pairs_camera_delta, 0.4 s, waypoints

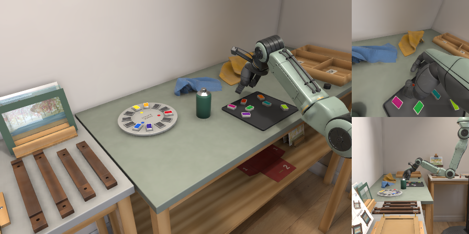R 253 -110 1056, -30 74 61, 40 -48 78, 17, tips 22 31 129, 23 82 131, 8 52 89, -13 49 80. Base. Camera 530, -5 -85 -53

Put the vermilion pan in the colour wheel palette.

position x=+21 y=+39 z=+0 rotation rx=-0.3 ry=+1.5 rz=+0.1 grip=+1 thumb thumb_x=+0 thumb_y=+0 thumb_z=+0 index index_x=+0 index_y=+0 index_z=+0 middle middle_x=+0 middle_y=+0 middle_z=+0 ring ring_x=+0 ring_y=+0 ring_z=+0
